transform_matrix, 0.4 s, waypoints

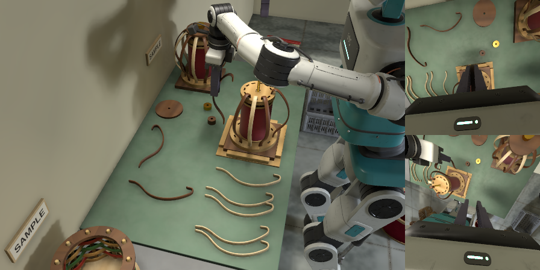R 376 -223 362, -2 23 -97, 2 -97 -23, 24. L 512 -20 186, 5 0 -100, -14 -99 0, 11. Base. Camera 412 1019 958, 10 -73 -68, -99 -13 -1
right matrix: 1.000 0.020 -0.017 0.376 0.023 -0.973 0.230 -0.223 -0.012 -0.230 -0.973 0.362; gripper: 0.024
left matrix: 0.988 -0.144 0.051 0.512 -0.144 -0.990 -0.004 -0.020 0.051 -0.003 -0.999 0.186; gripper: 0.011
base: 0.000 0.000 0.000

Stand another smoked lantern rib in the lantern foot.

left matrix: 0.988 -0.144 0.050 0.492 -0.144 -0.990 -0.004 -0.018 0.050 -0.003 -0.999 0.182; gripper: 0.000
